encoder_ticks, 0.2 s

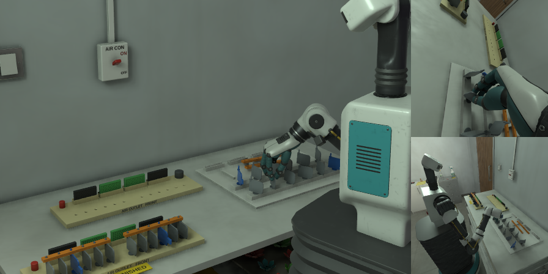R joints 11 31 127 51 -87 -27, 452 -245 68, 14 -4 -99, 63 77 6, 0, tips 15 39 126, 24 54 126, 6 54 126, -10 40 66, -21 39 59. Torso joints 278. Base. Camera -466 1189 822, 60 -72 -35, -76 -65 2
2174,2402,3491,2633,1059,1742,0,15,39,126,24,54,126,6,54,126,-10,40,66,-21,39,59,278,0,0,2048

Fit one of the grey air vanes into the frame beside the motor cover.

2188,2415,3502,2647,1046,1762,0,17,57,119,22,48,123,6,48,122,-10,40,63,-21,39,57,278,0,0,2048
